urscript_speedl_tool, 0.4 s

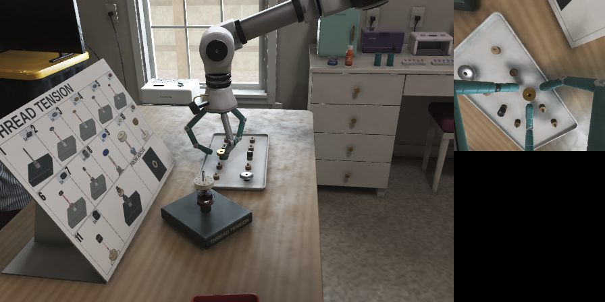R -29 499 934, 0 100 0, -29 0 96, 45, tips 0 -29 167, 25 14 167, -25 14 167. Base. Camera 494, -1 45 89, 100 3 0

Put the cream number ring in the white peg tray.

speedl(in_tool([0.002, -0.004, -0.061, 0.00, 0.00, 0.08]), a=5)
rq_move(190)
set_thumb([0.000, 0.000, 0.000])
set_index([0.000, 0.000, 0.000])
set_middle([0.000, 0.000, 0.003])
set_base([0.000, 0.000, 0.000])
